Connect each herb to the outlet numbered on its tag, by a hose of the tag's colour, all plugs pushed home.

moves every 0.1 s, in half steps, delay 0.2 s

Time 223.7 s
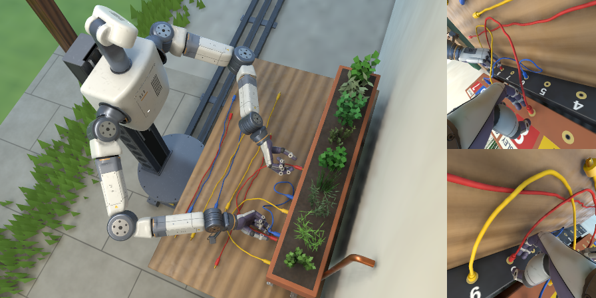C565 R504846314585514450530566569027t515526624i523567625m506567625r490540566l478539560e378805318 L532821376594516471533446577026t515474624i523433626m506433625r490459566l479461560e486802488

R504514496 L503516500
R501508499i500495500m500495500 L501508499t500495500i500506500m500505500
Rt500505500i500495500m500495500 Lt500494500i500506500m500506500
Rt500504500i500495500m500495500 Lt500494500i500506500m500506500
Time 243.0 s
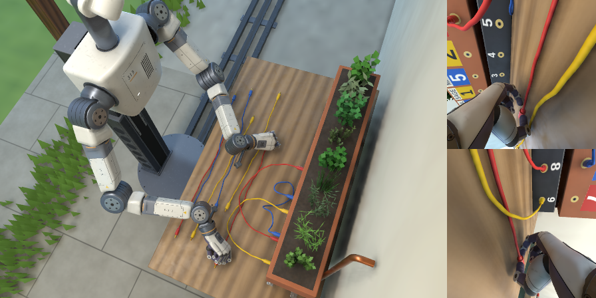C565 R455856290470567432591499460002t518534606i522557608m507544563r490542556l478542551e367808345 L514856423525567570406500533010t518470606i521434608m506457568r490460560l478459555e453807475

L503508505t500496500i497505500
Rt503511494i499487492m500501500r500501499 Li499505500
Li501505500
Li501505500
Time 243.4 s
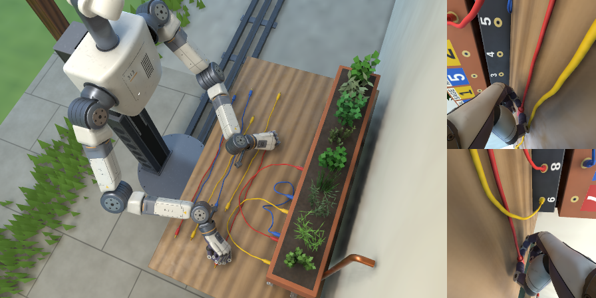C565 R455856290470567432591499460002t518534606i522557608m507544563r490542556l478542551e367808345 L514857424525567570406500533004t517466606i518438608m506457574r490460566l479461560e453808475

Ri502488493 Lt501500499i501503499r500500499l500500499
Lt501496497i501506496m500500498r500500497l500500498
L499506501t501491495i502510494m500500497l500500497
Lm500500497r500500497
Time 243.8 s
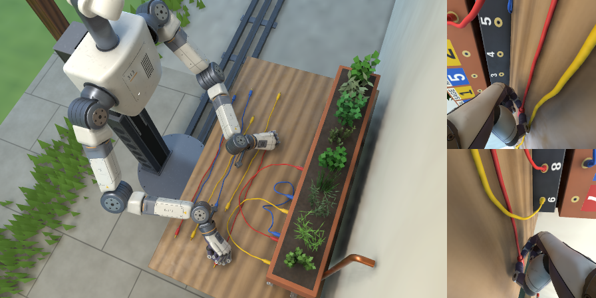C565 R455857290470567432591500460003t520533607i521557608m507545563r490543556l478542550e367808345 L514857424525567570406500533003t518466606i518441608m506457573r490460565l479460559e453807475

Lt501489495i502511494m500500497r500500497l501500497
Lm500500497r500500497
Lm500500497r500500497l501499498
Lm500500497r500500497l500500498
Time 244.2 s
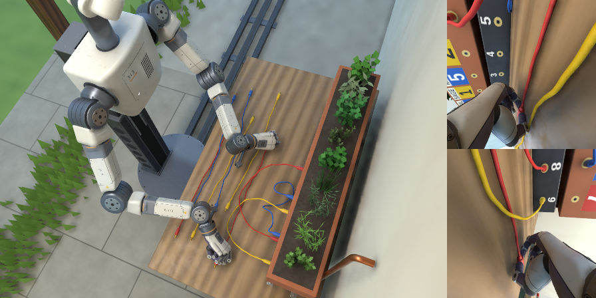C565 R455857290470567432591500460003t520533607i521557608m507545563r490543556l478542550e367808345 L514857424525567570406500533002t518466605i519441607m506457570r491460562l479460556e453808475

hold
L500502500m500500497r499499498l500500498
R503494503 L500492500
R506482508 L503478497500500503500e512494505
R508468518501496501500 L505466494498506509500t501491496i502510495m500499498r500499498l500499498e518490510
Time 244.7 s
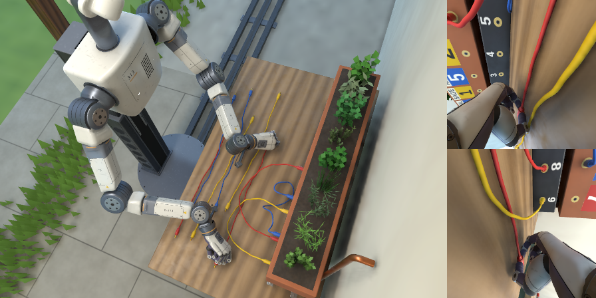C565 R455856291470567432591500460003t520533607i521557608m507545563r490543556l478542550e367808345 L514857424524567570406500533002t518465606i518441607m506457565r490460558l479460553e453808475

R507462531504492501500 L508464491497510516500t500495498i501507497e521490513
R503470548510486504500 L509472492496514523500t500496498i501505497r500499499
R498478560512480505500 L511480488495518530500i501505497m500499499r500498499l500499499
R496484564512476508500 L512484487495520533500
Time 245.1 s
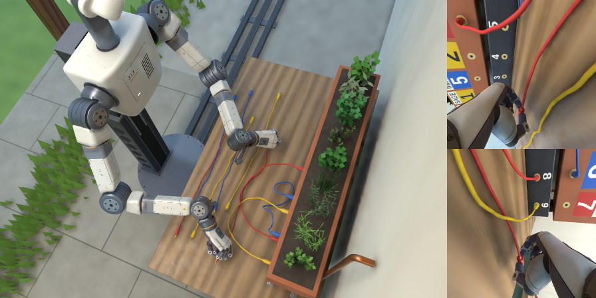C565 R456850295472568432593501463003t520533607i521557608m507545563r490543556l478542550e366808345 L515851422522570568408493538003t518466606i518441608m506456563r490459556l478459551e456806477

R498484565512474508500 L512484487498522533500
R498486565512474508500e478486483 L511484488499522531500
R497484567512474508500e481484483 L511484488499520531500
R498484565512474508500 L511486488500520533500
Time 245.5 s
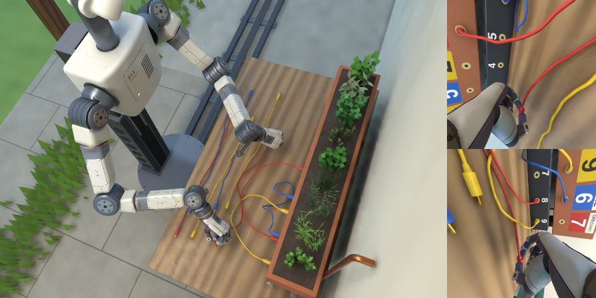C565 R456847310482573434598509483003t520533607i521557608m507545563r490543556l478542550e359806342 L518847419514576563420471553003t518466606i518441608m506455562r490457556l478458550e461803478

R502480564510474509500 L511486488503522532500
R512476559509472508500 L511488488506524529500
R519470557507472507500 L512488487507526528500
R523466555507472507500 L512492487507528525500i501506497
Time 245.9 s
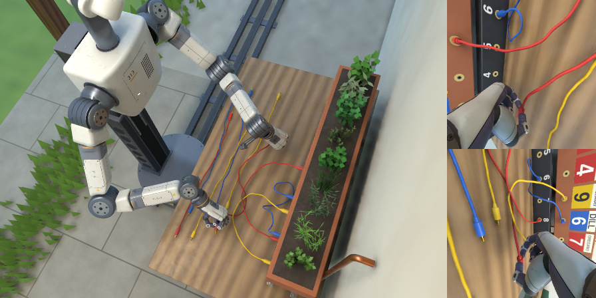C565 R456843322488576436599515500003t520533607i521557608m507545563r490543556l478542550e357804340 L519845417507577563435456562003t518466606i518441608m506455562r490457556l478458550e465799476

R524466554505472507500 L512496484507530519500
R530468548503472505500 L512498484505534512500t500494498i501507497
R536472543503472503500 L515498484503536505500t501493497i502508496
R549472536501472501500 L513500485500536500500t501491496i502509495
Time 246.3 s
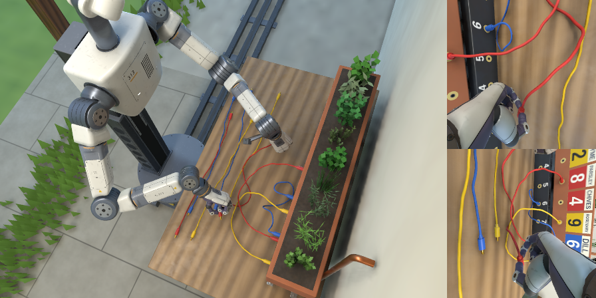C565 R462836335499578438595520524003t520533607i521557608m507545563r490543556l478542550e362802337 L522843414510575565460443572003t518466606i518441608m506455562r490457556l478458550e469792470

R557476529500470500500 L512500484496536496500t501490495i502510494
R559478524501470499500 L512500484493536493500t501489495i501511494
R561480522500470497500 L513500485490536491500t501493497i501508496
R561478522500472494500 L512500484487534488500t500496498i501505497
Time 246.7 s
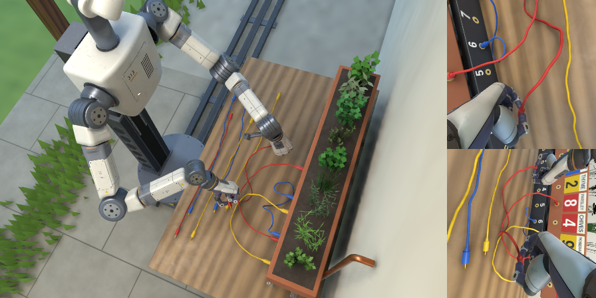C565 R472831341510579439589520541003t520533607i521557608m507545563r490543556l478542550e369801336 L525843410526575560477444580003t518466606i518441608m506455562r490457556l478458550e470792471

R559478524500472494500 L512500487484532488500t500495498
R559478524500472492500 L512500484482532490500
R559480524500472492500 L513500485481530488500
R561480522501472490500 L513502485479530487500
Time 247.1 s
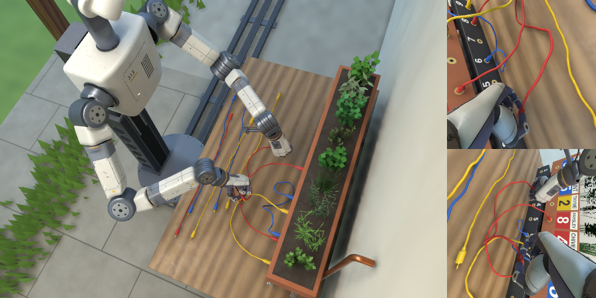C565 R486827346525578442579518558003t520533607i521557608m507545563r490543556l478542550e378799335 L529843407545578544494453588003t517466606i518441608m506455562r490457556l478458550e470794477

R561478522499472489500 L512502487478528486500t501496498
R559478524501472487500 L512500487477528487500
R559478524501474487500 L511504488475526489500
R559478524502474486500 L512508492472526489500t500495498
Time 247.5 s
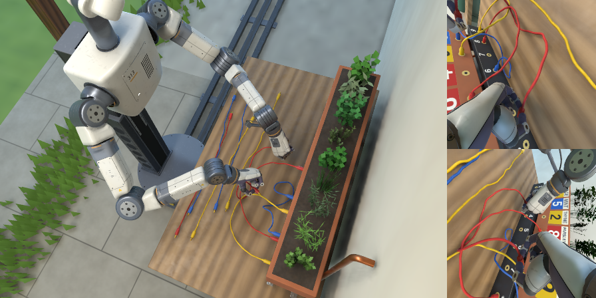C565 R499822351542575449567513573003t520533607i521557608m507545563r490543556l478542550e387796335 L532843402559578521510467594003t518466606i518441608m506455562r490457556l478458550e470797484

R559482524504474487500 L510516495472526489500
R555496514504474487500 L508518497471526490500
R550510507504474487500 L508520497470524492500
R544526496504478487500 L514520496474520493500
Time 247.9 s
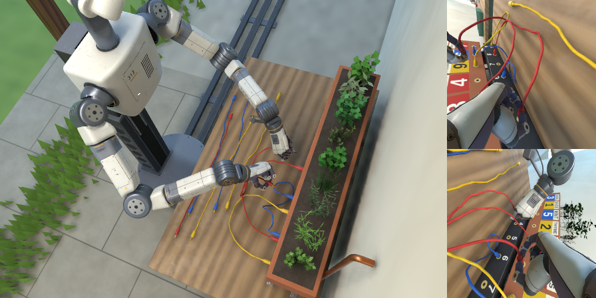C565 R513818357559571461551505586003t520533607i521557608m507545563r490543556l478542550e396792336 L534845399567573491528486595003t518466606i518441608m506455562r490457556l478458550e468799494

R538534488504482490500 L519518493477516493500
R530528487503490494500 L524516492486510495500
R522514490501496496500 L522512493493506499500
R511504497 L511504494
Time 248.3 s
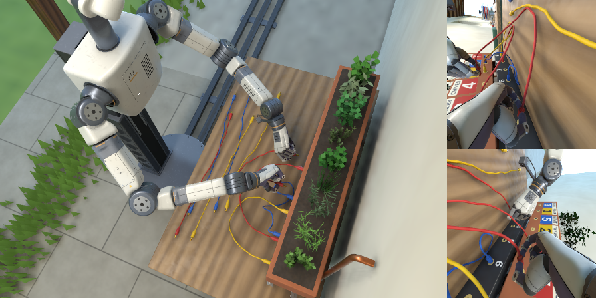C565 R521823356567568470540500592003t520533607i521557608m507545563r490543556l478542550e400791337 L538849398569568473538499593003t518466606i518441608m506455562r490457556l478458550e469799497

hold
L499498499
hold
hold
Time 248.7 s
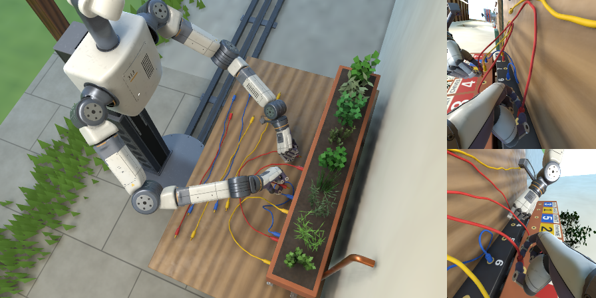C565 R523824355569567471539500592003t520533607i521557608m507545563r490543556l478542550e402791339 L540850397568567471539500592003t518466606i518441608m506455562r490457556l478458550e470798495

hold
R512502495500498500500 L514500494503502503500
R525502490 L525500487505504507500
R529500488499498499500 L529500486503504508500
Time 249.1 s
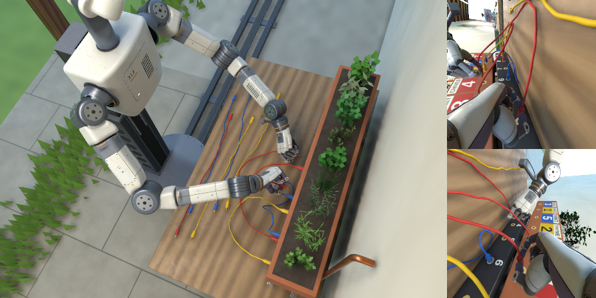C565 R524824355569567471539500592003t520533607i521557608m507545563r490543556l478542550e402791339 L540850397568567471539500592003t518466606i518441608m506455562r490457556l478458550e470798495

R525502490 L523502489502502507500
R517500493 L514500494
L505498497
R501500499 L504500498
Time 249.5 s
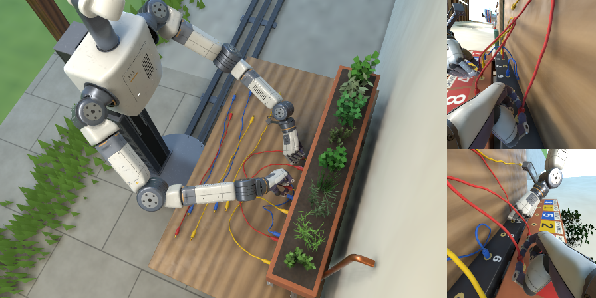C565 R529825353569566472538500592003t520533607i521557608m507545563r490543556l478542550e407789341 L545850394564571471542500591003t518466606i518441608m506455562r490457556l478458550e472794487

R503500497
L504500498
Lt500494497i501507496
Lt500492497
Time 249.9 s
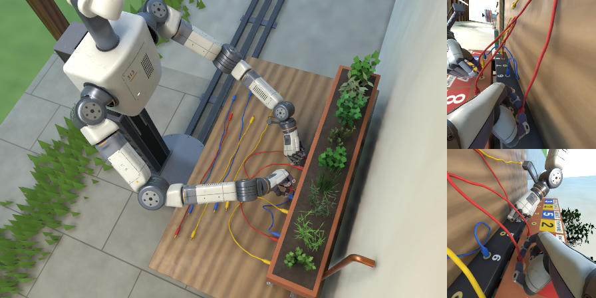C565 R530825352570566471538500592003t520533607i521557608m507545563r490543556l478542550e408789341 L546850394564571471542500591003t518466606i518441608m506455562r490457556l478458550e473793485

Lt500491496i502509495
Lt500490496i502510495
Lt500489495i502511494
R504500498 L504500498
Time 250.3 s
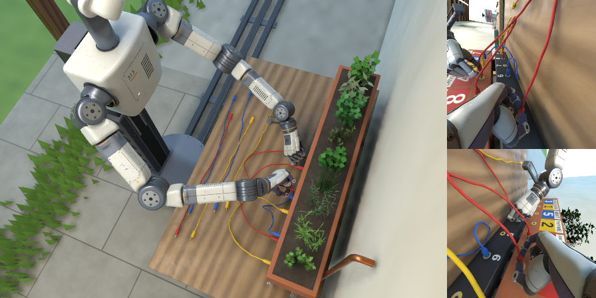C565 R530825352570566471538500592003t520533607i521557608m507545563r490543556l478542550e408789341 L546850394564571471542500591003t518466606i519441607m506455562r490457556l478458550e473793485

R505500497 L507500498
hold
L507498498
hold
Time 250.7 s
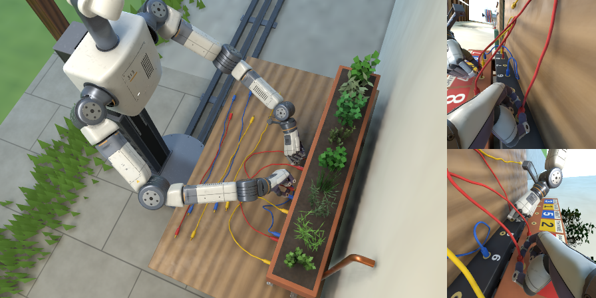C565 R530824352569566472538500593003t520533607i521557608m507545563r490543556l478542550e409789342 L546850394564571471542500591003t518466606i518441607m506455562r490457556l478458550e473793485

hold
hold
hold
hold
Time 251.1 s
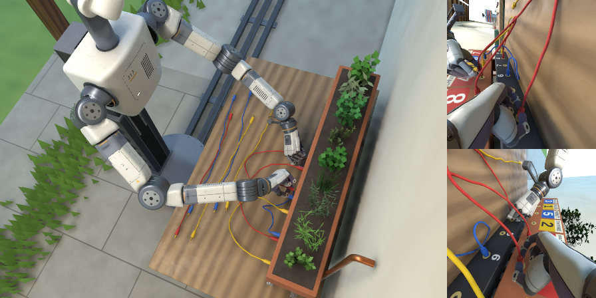C565 R530824352570566471538500592003t521533607i521557608m507545563r490543556l478542550e409789342 L546850394564571471542500591003t518466606i518441607m506455562r490457556l478458550e473793485

Rt501514493i500485491l500500501 Lt501486492i503513492m500500501l500500501
Rt502523486i502478483m500499501r500500501 Lt502478486i505521486r500500501
Rt503527481i504475479 L507500498t503473481i506524481
R504502496t503528480 Li506525481
R507502493i506474479m500501499r500500499 L510500498t503472481r499500500
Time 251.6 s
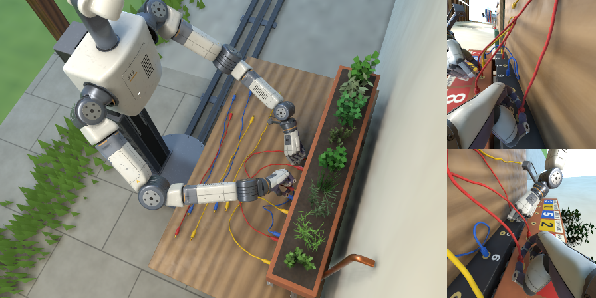C565 R530824352570566472538500593003t521533607i519557608m507545563r490543556l478542551e409789342 L546850394564571471542500591003t518466606i518441607m506455563r490457556l478458551e473793485

R511502491500500500500t502528479 L512500495i506526480
R512502489t501528479 L515500495m500500499
R512504487 L515500495
hold
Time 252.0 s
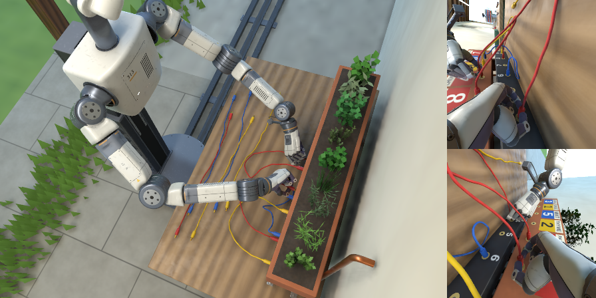C565 R531824353570566472537500593002t524534607i518557607m507545563r490543556l478542551e410788342 L547850393564571470542500591002t519465607i519441608m506455563r489457557l478458551e473793483

hold
hold
R504504493 L507500498
R504502496t499522485i505479486 L506500500t500479485i504521486
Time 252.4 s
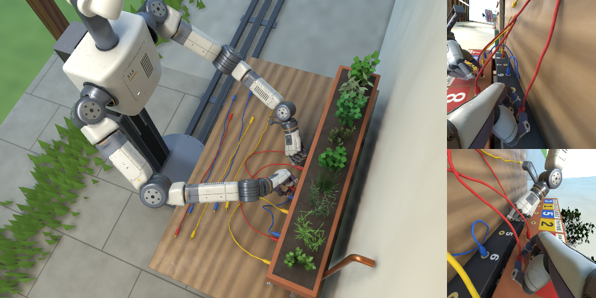C565 R532824352570566472537500593002t524535607i518557607m507545563r490543556l478542551e410788343 L547850393564571470542500591002t520465607i519441608m506455562r489457557l478458551e473792483

R503502497t499508496i501492496 L503500500t500492496i501508496
R503500497t500499500i500501500 Lt500501500i500499500
Rt500497500i499503500 Lt500504500i500497500
R501500499t500494501i499505500 Lt500506501i500495500
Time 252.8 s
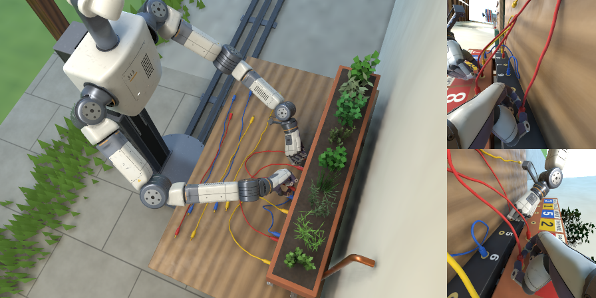C565 R532824352570566472538500593002t524534608i518557608m507545563r490543556l478542551e410788342 L547850393564571471542500591002t520465607i518441608m506455562r489457557l478458551e473793484

Rt497489501i499511500m500499505r500498504l501498503 L500500500t499510500i499490500m500501505r500500502l501502503
R495498503t495492500i499509500m500498507r500499504l500499503 L496496502t498507500i499493500m500502507r500502506l500501503
R482482508t495497499i499505500m500498507r500498507l500499504 L482482508i499496500m500501508l500501504
R468468514t497501498m500500506 L470468513t498500500m500500506r500500502
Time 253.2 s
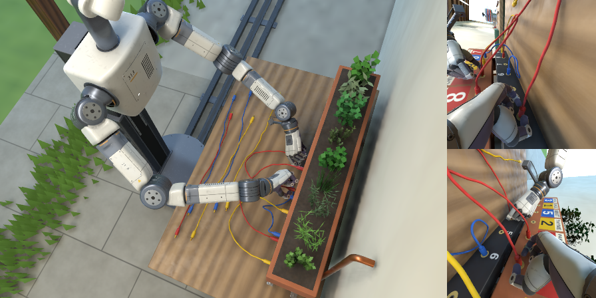C565 R532824352570566472538500593015t522526608i517566608m507545565r490541558l478541553e410788342 L547850393564571471541500591014t519473607i518433608m506456565r489458558l478459553e473793484

R463462515t498501499m500500504r500500503 L464462516m500500505r500500502e506498562
R467464513m500500503r500500502l501500502 L465466515l501500502
R481478510r500500502 L479480508
R495494503r500500502 L492494503r500500502
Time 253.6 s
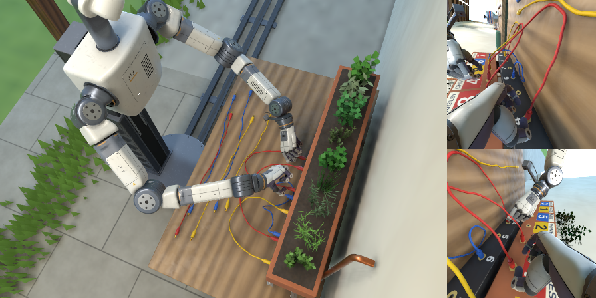C565 R525817355570566471538500593016t518525607i517569608m507543573r490541564l478540556e404788337 L540842396564571471541500591016t517475607i517431608m506457574r490459563l478460556e474793496

Rl500500501 Ll500500501
Rr500500501 Lr500500502
Rl500499501
Lr500501501l501501501
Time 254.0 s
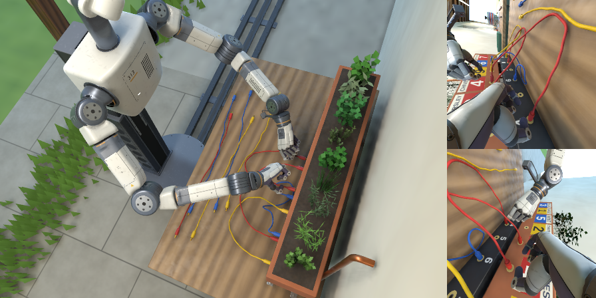C565 R524816355569566472538500593016t518525607i517568608m507543574r490541565l478540558e403788337 L539842397564571471541500591016t517475607i517431608m506457574r490459565l478460558e474793497

L501498499
Rl501500501
Ll500500501
hold
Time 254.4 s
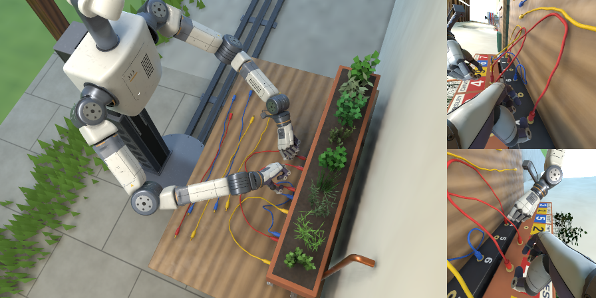C565 R524816355570566472538500593016t518525607i517568608m507543574r490540566l478539559e403788337 L539841397564571471541500591016t517475607i517431608m506457574r490460566l479461559e474793497

hold
Lt500501501i500499502m500500501
Lt501506509i500492511m499499512
Lt502519516i501478517m498487534
Lt501530515i503469513m499456547
Lt499529507i506474504m501442536
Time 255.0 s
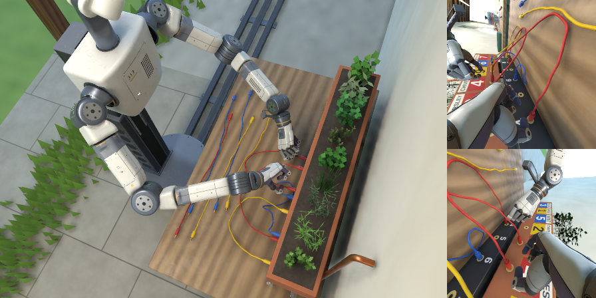C565 R524816355570566472538500593016t518525607i517568608m507543574r490540566l479540559e403788337 L539841397564571471541500591022t518478613i517425616m506457582r490460566l478461560e474793497

Lt497519500i506487499m502459515
Li504495499m501475501
hold
Lm500493500
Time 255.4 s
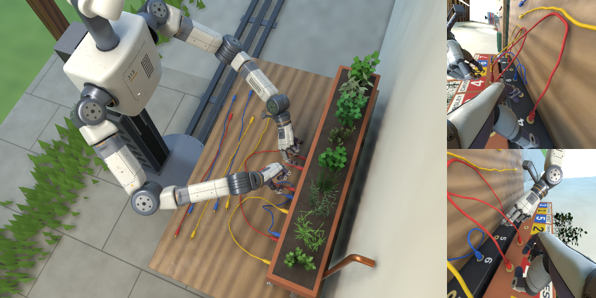C565 R524816355570566472538500593016t518525607i517568608m507543574r490540566l479540559e403788337 L539841397564571471541500591096t516510623i523395624m506402625r490460566l478461560e474793497

hold
Ri500500501
Rt500498505i500505507m499500506
Rt500487514i501517516m498506525
Rt501474517i504529516m498530545
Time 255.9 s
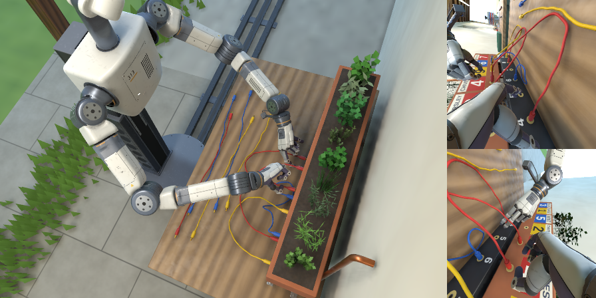C565 R524816355570566472538500593017t518524608i517570610m506543575r490540566l479540559e403788337 L539841397564571471541500591096t516512623i524394624m506393625r490460566l478461560e474793497

Rt499469511i505528508m501554542
Rt499476502i505517500m501551524
Rt497488498i504507498m501535505
Rt498495499i502503499m501516500
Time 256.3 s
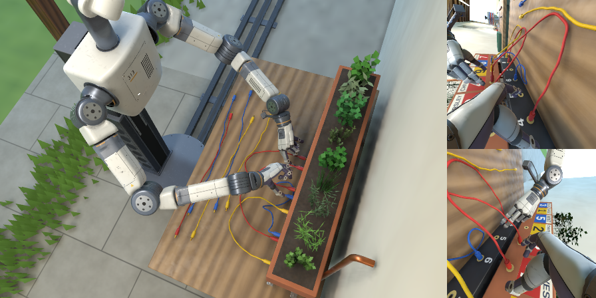C565 R524816355570566472538500593081t518496625i521601625m505582624r490540566l479540559e403788337 L539841397564571471541500591096t516512623i524394624m506393625r490460566l478461560e474793497

Rm500507500
hold
Rt500501500i500499500m500499500 Lt500498501i500501501m500502500
R500500500497498500500t500513501i500484501m500488500 L499500499503502497500t499483501i500512501m500512500
R499500501491498498500t500516501i500484501 L499500499505502491500i500512501m500512500
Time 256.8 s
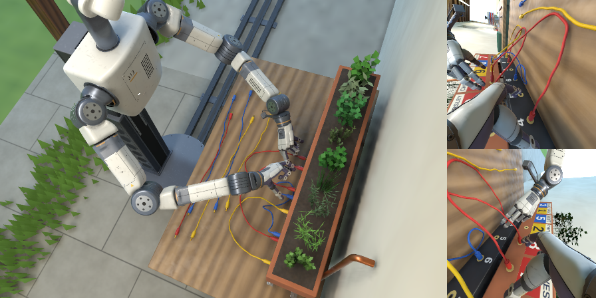C565 R524816355570566472538500593096t515488623i524606624m506606625r490540566l479540559e403788337 L539841397564571471541500591096t516512623i524394624m506393625r490460566l478461560e474793497

R497502500486498495500t500515501i500486501m500488500 L499500499508504483500i500512500m500512500
R496504502483496492500t500513500i500487500m500488500 L497502500510506480500t500489500i500510500m500512500
R497502500480496493500t500514500i500488500m500488500 L496502499512506478500t500485500i500512500m500512500
R497502500480496493500t500513500i500489500m500488500 L496502499511504475500t500485500i500511500m500512500
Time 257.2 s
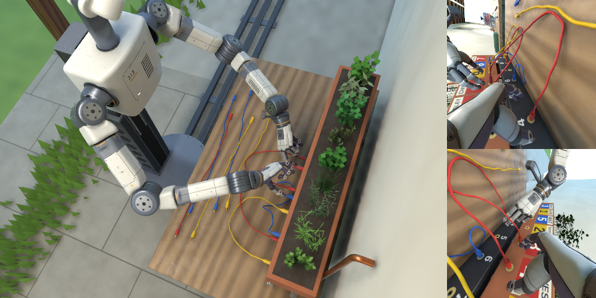C565 R524816355571562468537506593071t515504624i524588626m506593625r490540566l479540559e402788336 L539841396569567472543493590072t515495624i524408625m506407625r490460566l478461560e474793498

R499502501478496491500t500511500i500488500m500488500 L496502499511506475500t500489500i500511500m500512500
R496504502478496491500t500509500i500489500m500488500 L496502499513506477500t500491500i500512500m500512500
R496504502480496493500t500508500i500494500m500489500 L497500497512506478500t500497500i500512500m500511500
R497504500480496493500t500502500i500497500m500495500 L496502499512506478500t501496499i500503499m500503499l501500499
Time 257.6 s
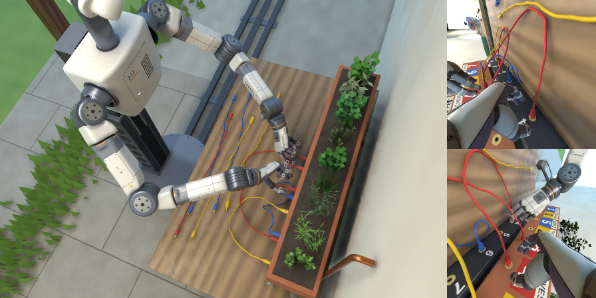C565 R524816355576552461534518592040t515520624i524572626m506577625r490540566l479540559e401789336 L539841396579556474544478587041t515479624i524423626m506423625r490460566l478461560e473794498

R497502500480496493500t500503500m500496500 L497502500511506475500t500498500i500503500m500504500l501500500
R496502502480496493500t500503499i500497499m500498499 L497502500511504475500t501495499i500504499m500503499r500500499l501500499
R497502500480496493500t501511497i499494498m500494498r500500497l500500498 L499502499510504477500t501487497i499509498m500507498r500500497l500500498
R497504500480496493500t500501500i500501500m500499500r500499500l500499500 L497502500512506478500t500497500i500502500m500502500r501500500l500501500
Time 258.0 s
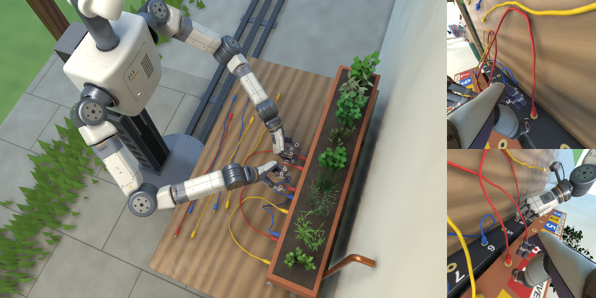C565 R523816355580542457533529590028t515525624i524567626m506568625r490540566l479540559e399790336 L539841396586544475543463582028t515474624i524431625m506431625r490460566l479461559e471796498

R497504500480496493500i500502501m500501501r500500501 L497502500513506477500t500492498i499503499m500504499r500499499l500500499
R497504500478496491500l500500501 L499502499513506477500t499507502i500496501m500497501r500500502l500500502
R497502500478496491500 L499504499510506477500l500500501
R497502500480496493500 L497504500510506477500
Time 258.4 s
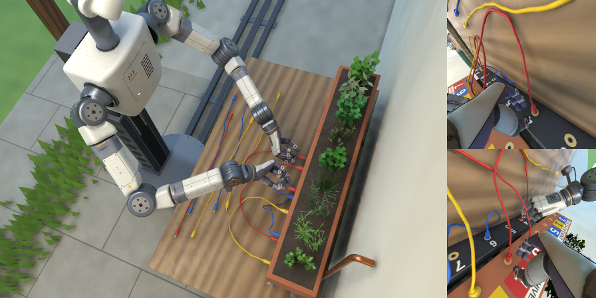C565 R522817355583531454532541585024t515528624i523567625m506567625r490540566l479539559e398792336 L538841396592532475538449577015t515466622i523436624m506436624r490460565l479461558e469798497

R497504500481496494500 L497504500512504478500m500499501
R499506499481498494500 L499504499510504480500
R501512499486498495500 L500510500508504485500
R503518500 L504516501504502493500
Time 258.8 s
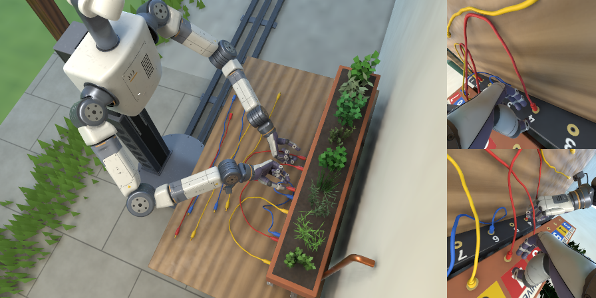C565 R522817355586521453532550580025t515527624i523567626m506567625r490540566l479539559e396793337 L538841396594520474533439572025t515473624i523433625m506432625r490460566l478461559e467800497

R504522498 L506522503
R504524498 L506524500
R505524497 L506524500
R504520498 L504520501
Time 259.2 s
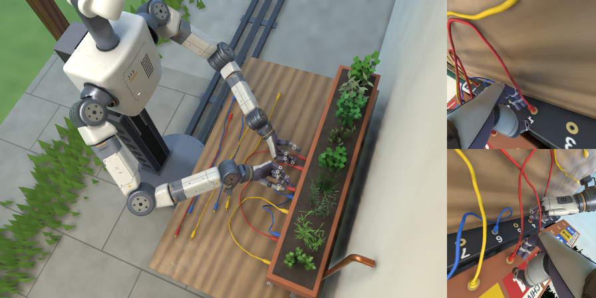C565 R523820354586516452533554577025t515527624i523567626m506567625r490540566l479539559e396795339 L539845396595514473530434569026t515473624i523433625m506432625r490460566l478461559e465802495

R504514498 L503516503
hold
R500502500
Rt500502500i500498500m500499500 Lt500498500m500501500
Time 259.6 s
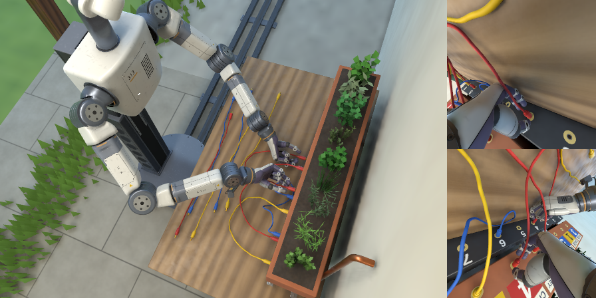C565 R524824354586516452533554577025t515527624i523567626m506567625r490540566l479539559e397795340 L540848396595514473530434569026t515473624i523433625m506432625r490460566l478461559e464803494

Rt500505500i500495500m500495500 Lt500495500i500504500m500505500
Rt500505500i500494500 L501500499t500495500m500505500
Rt500505500i500494500m500495500 Lt500495500m500505500
Rt500504500i500494500m500495500 Lt500496500i500504500m500505500
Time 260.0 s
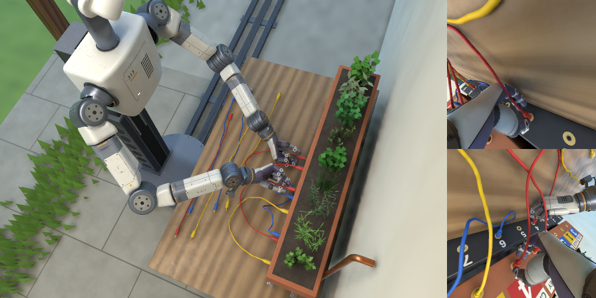C565 R523824354586516452533554577019t515530624i523564626m506564625r490540566l479539559e397795339 L540848396595515473530434569020t515470624i523435625m506435625r490460566l478461559e464803494

Rt500504500i500494500m500495500 Lt500496500m500505500
Rt500504500i500494500m500495500 Lt500496500i500504500m500505500
Rt500504500i500494500m500495500 Lt500496500i500504500m500505500
Rt500504500i500495500m500495500 Lt500495500i500504500m500505500
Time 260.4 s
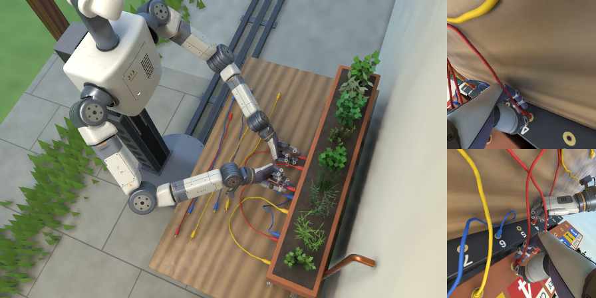C565 R523824354586516452533554577006t515535624i524556626m506558626r490540566l479539559e397795339 L540848396595515473530434569009t515464624i523440625m506442626r490460566l478461559e464802494

Rt500504500i500496499m500499499 Lt500495500i500504500m500506500
Rt500506498i499494498m500496498r500500499 Lt500500499i500504500m500501499
Rt501515495i498490497m500491496r500500497l500500498 Lt500498499i501500500m500502499
Rt501517493i497490496m499490495l501500497 Lt501488496i499505498m500506497r500499499l501500499
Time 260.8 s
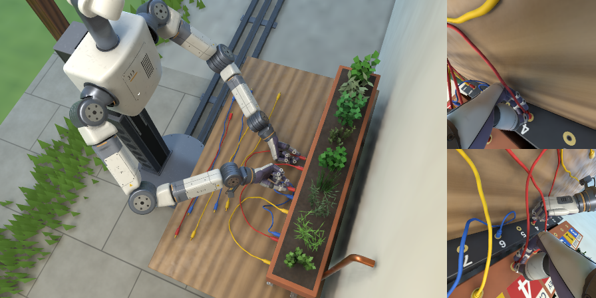C565 R523824354586516452533554577002t515537625i524552626m506556626r490540566l479539559e397795339 L540848396595515473530434569001t515461625i523443625m506446626r490460566l478461559e464802494

Rm499490496r500500497 Lt502481494i498507497m499509496r500500497l501500497
Rt501518493i497491496m499489495r500500497l501501497 Li498508497
Rt502518493r500500497 Lr500500497l501500497
Rt502519492i497491496r500500497l500500498 Lt501490497i499506498m500502499r500500497l501500497
